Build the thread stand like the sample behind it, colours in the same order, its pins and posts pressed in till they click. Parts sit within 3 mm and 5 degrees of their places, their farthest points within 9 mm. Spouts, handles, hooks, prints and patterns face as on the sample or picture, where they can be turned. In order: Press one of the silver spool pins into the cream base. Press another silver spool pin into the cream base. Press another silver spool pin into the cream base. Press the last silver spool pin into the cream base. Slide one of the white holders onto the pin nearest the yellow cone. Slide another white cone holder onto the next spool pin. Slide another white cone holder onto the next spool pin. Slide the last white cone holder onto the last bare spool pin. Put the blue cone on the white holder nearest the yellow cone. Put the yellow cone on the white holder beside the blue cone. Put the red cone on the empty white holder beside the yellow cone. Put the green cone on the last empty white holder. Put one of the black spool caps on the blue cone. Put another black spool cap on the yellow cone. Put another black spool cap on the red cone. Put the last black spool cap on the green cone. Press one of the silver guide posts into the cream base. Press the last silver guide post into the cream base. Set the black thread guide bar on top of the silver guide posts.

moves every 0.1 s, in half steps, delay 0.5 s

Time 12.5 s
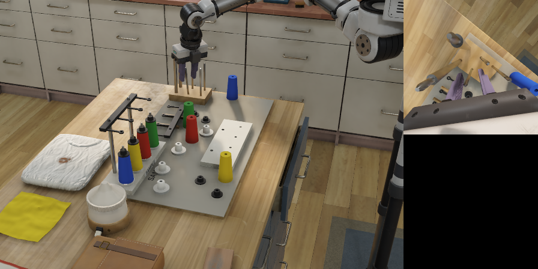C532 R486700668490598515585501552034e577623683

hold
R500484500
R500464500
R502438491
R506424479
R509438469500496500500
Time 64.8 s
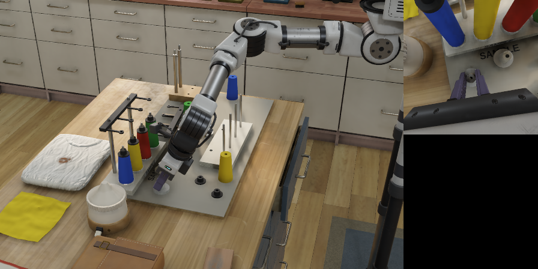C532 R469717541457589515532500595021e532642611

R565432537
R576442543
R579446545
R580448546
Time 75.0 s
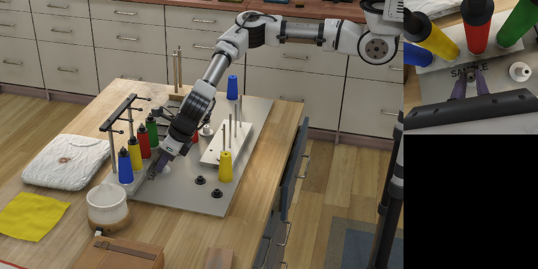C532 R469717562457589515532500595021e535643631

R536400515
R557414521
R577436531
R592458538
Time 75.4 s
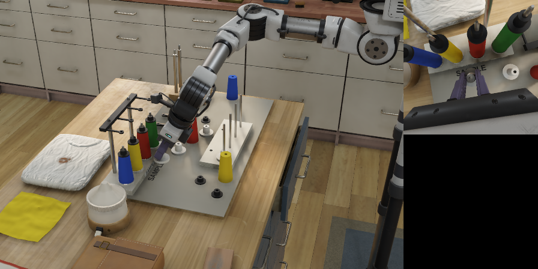C532 R469704562457589514532500595021e536637633

R600482541
R602498541
R605508540
R607512542
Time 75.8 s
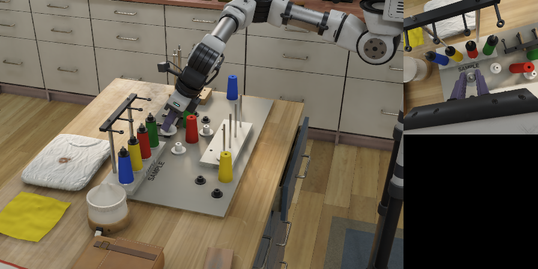C532 R477683565456589514531500595021e540626638

R604514542
R596514539
R575510530
R551508519
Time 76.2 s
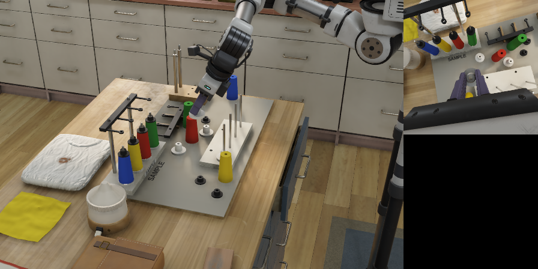C532 R496677573456589514531500595021e547620651

R525506509
hold
R500500500
hold
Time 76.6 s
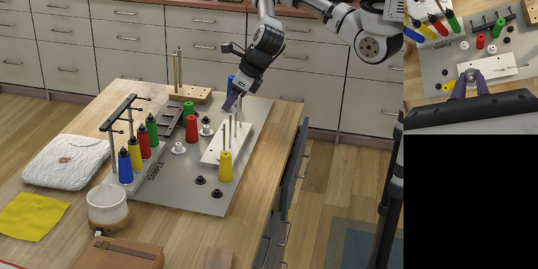C532 R518680581456588515531500595021e555618661

R497500500
R488500503
R478500506
R471502508
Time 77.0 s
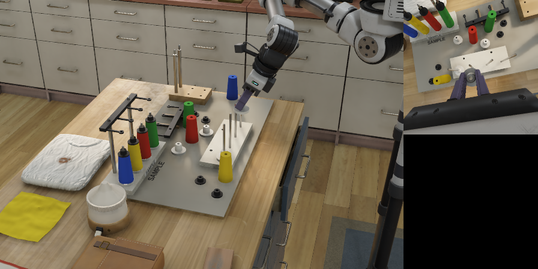C532 R525681584456589515532500595021e557618664

R471504508
R477508507
R486510505
R493514502
R497520500
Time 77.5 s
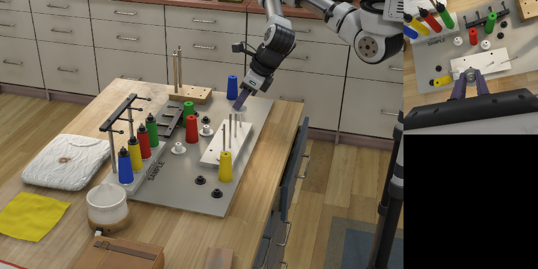C532 R522681584456589515532500595021e558618665

R500524500498500499500
R500526500
R499542502
R500558500
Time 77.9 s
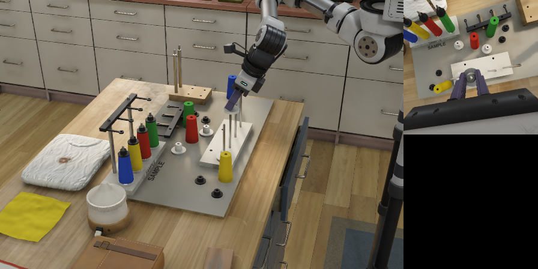C532 R517682586456589515532500595021e558619665

R500570500
R500572500
R500570500
R500562500
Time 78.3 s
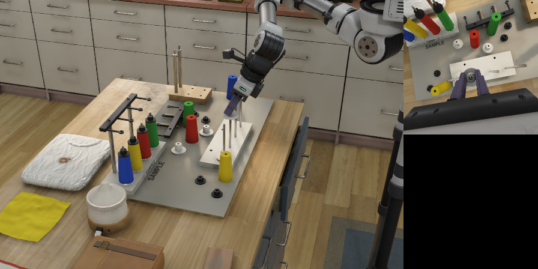C532 R517687586457589514532500595021e557622666

R502546501
R502530501
R500522500
R500518500500500500516
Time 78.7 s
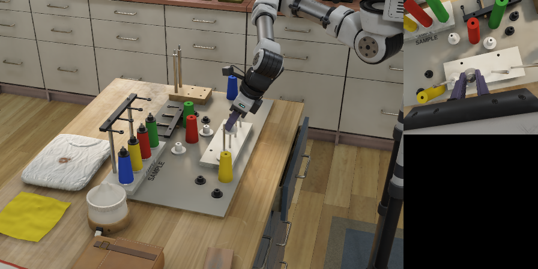C532 R517700586457589514532500595021e554629665

hold
hold
hold
hold
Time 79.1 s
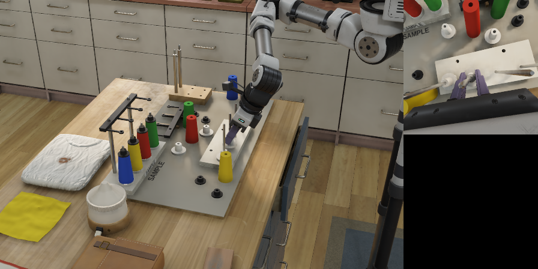C532 R517711586457589514532500595021e553635664

hold
R500484500
R498464499
R498434499
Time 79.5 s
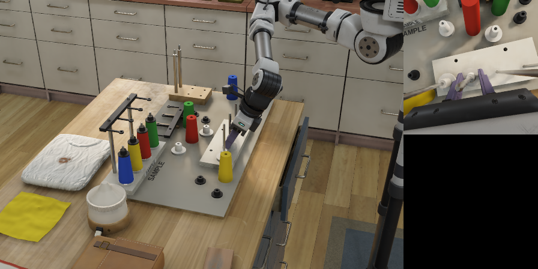C532 R517713586457589514532500595037e552636664

R493414500
R482412501
R467426500500502500507
R459452501500508500500
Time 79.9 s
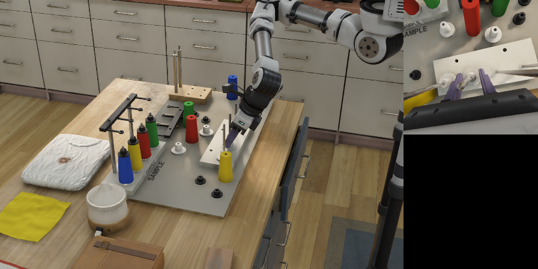C532 R517711586457589514532500595037e552636664

R452474501502514501500
R432494503502524501500
R411508505500530500500
R401520504500532500500
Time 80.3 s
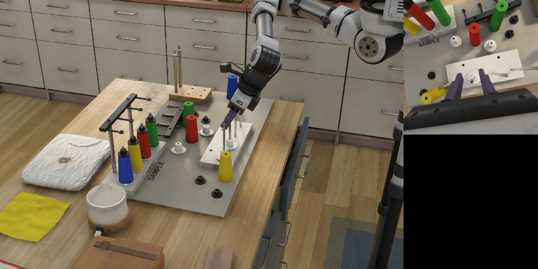C532 R513693586457589514532500595037e555626665

R405524503500530500500
R429526501499524502500
R453528502499516502500
R466542502500508503500
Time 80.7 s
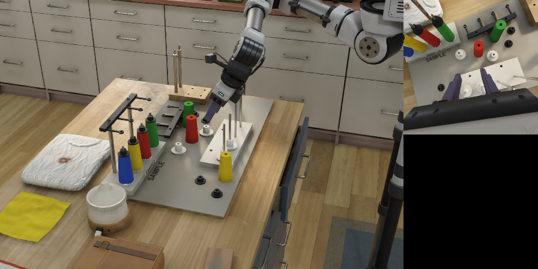C532 R502690587459589520544500590044e553624661

R467556500
R478558499500500500500
R490544500
R499522502
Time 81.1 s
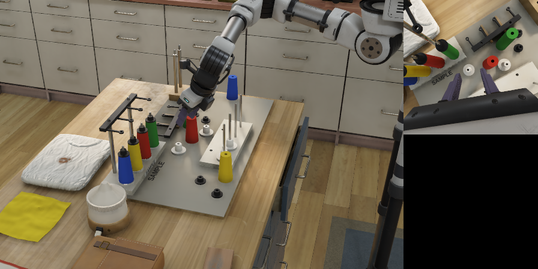C532 R485694587464589527560500580044e546629652

R502508501
hold
hold
R500514500
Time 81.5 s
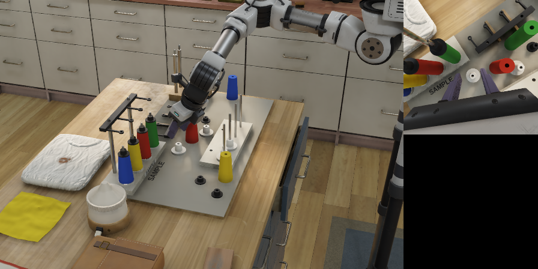C532 R480705587465589528562500578044e543635649

R500530500
R500540500
R500540500
R500532500
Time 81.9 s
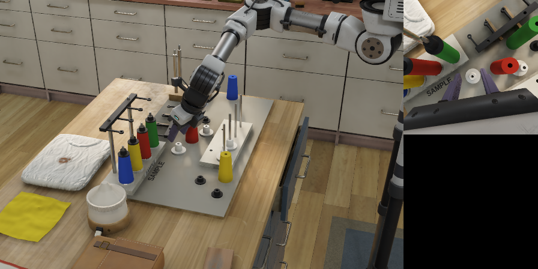C532 R480707588464589528562500578044e543636649

R500520500
R500510500
hold
hold
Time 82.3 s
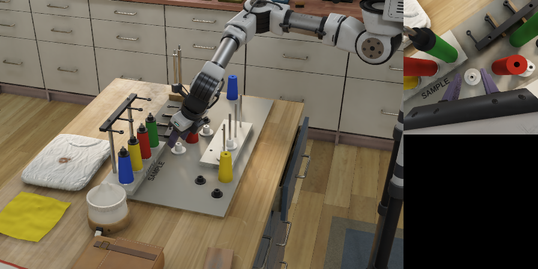C532 R480714588465589528562500578044e542640648

R501500498500500500472
hold
R500500500
hold
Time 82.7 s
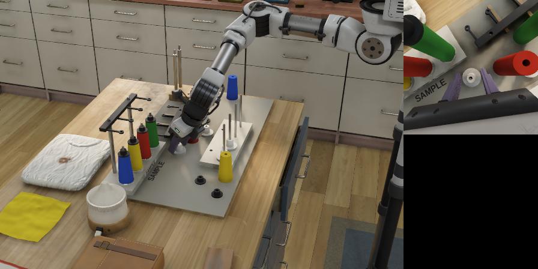C532 R480717588464589528562500578044e542642648

hold
hold
hold
hold
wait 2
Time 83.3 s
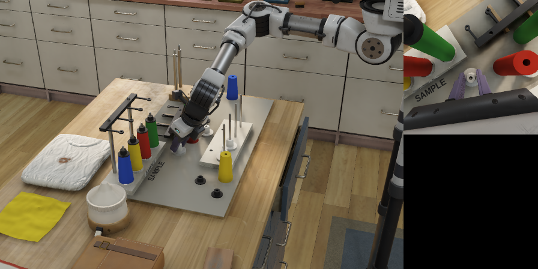C532 R480717588464589528562500578021e542642648

R500486500
R500468500
R500440500
R500416500
R504402501
R512400504
R527404508
R544412511
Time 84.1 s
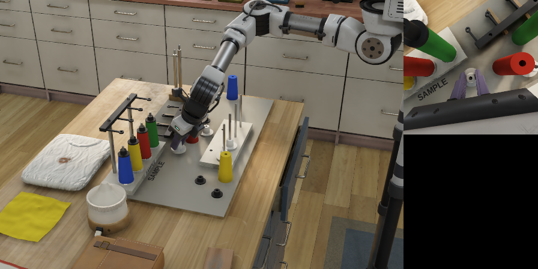C532 R480714588464589528562500578021e542640648

R565428514500490500500
R579448518501480498500
R591470522501476498500
R597488521500476500500
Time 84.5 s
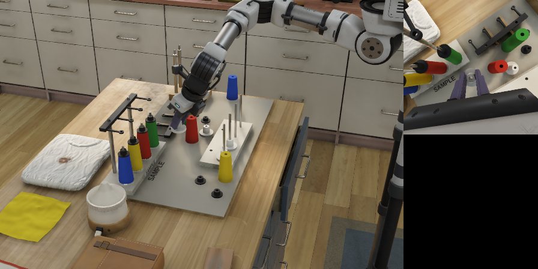C532 R481693588464589528562500578021e545628651

R600502521500478500500
R599510523501478498500
R597514521500480497500
R591514519500482497500
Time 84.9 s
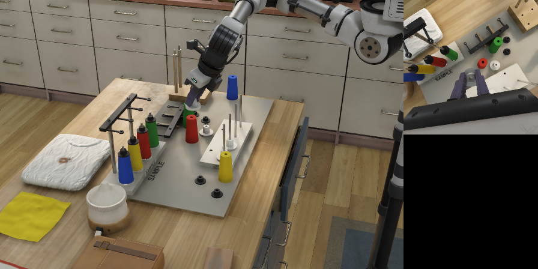C532 R493680590462589525556501583021e551621658

R569510515498486499500
R545508510500492500500
R522504504500496500500
R507502500
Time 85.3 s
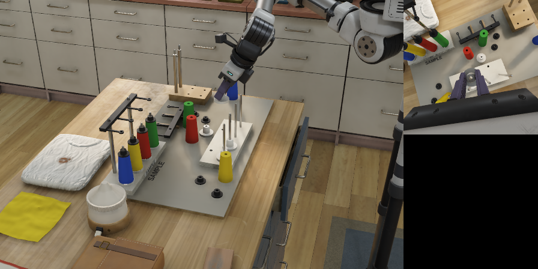C532 R514678595458588519542500591021e563619670

hold
hold
R489500504
R477502507
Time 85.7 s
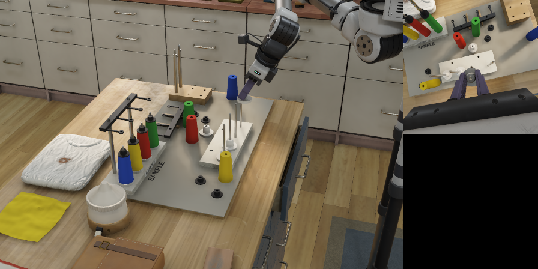C532 R528680598456589515532500595021e571619677

R470504510
R470504510
R477506507500500500500
R484510505
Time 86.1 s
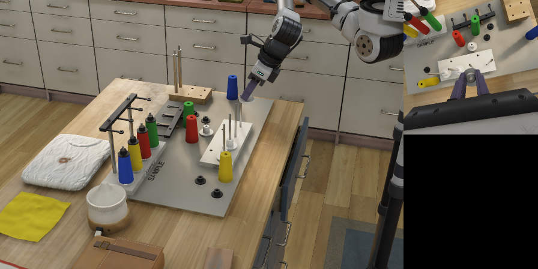C532 R529681598456589515532500595021e572620678

R492516501
R497520500
R500522500
R500526500
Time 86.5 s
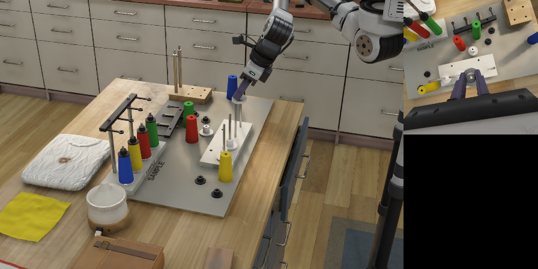C532 R523682600456589515532500595021e572621678

R500542500
R500558500
R502570501
R503572500
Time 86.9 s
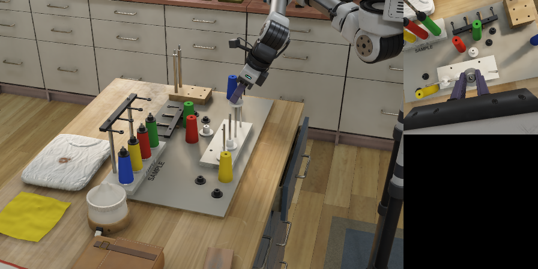C532 R522686601456589515532500595021e571623678

R501568498
R500562500
R500546500
R500532500
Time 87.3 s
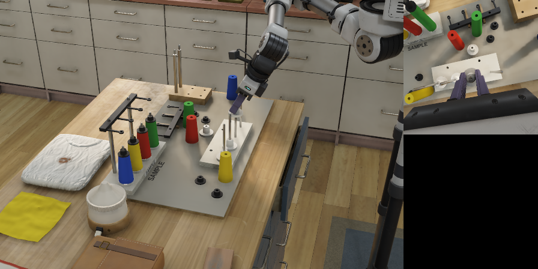C532 R521697601456589515532500595021e569628678

R500522500
R500516500500500500516
R499510502
hold
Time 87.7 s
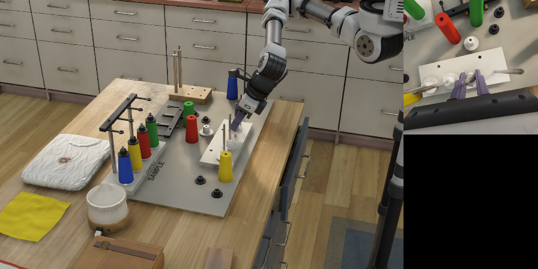C532 R521710601456589515532500595021e566636678

hold
R500502500
hold
hold
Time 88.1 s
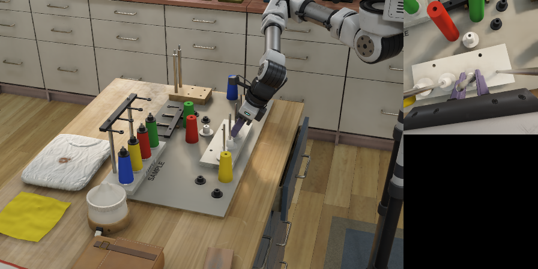C532 R521713601456589515532500595021e565638677

hold
R500484500
R500462500
R499432502e512454501
R497410500500498500500
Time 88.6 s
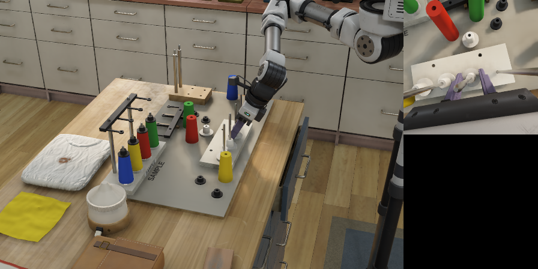C532 R521713601456589515532500595037e565638677

R493404502500490500500
R488414506501482498496
R480440507500472500500
R475466509500464500500
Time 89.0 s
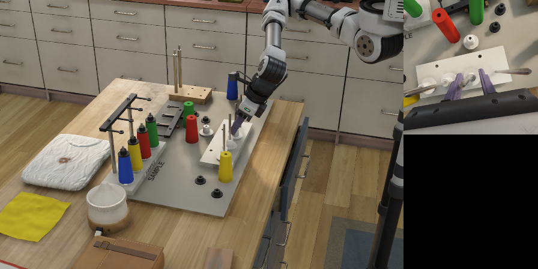C532 R522708601456589515532500595037e566636678

R474486511500462500500
R474496511500462500500
R475504509500460500500
R475508509500460500500
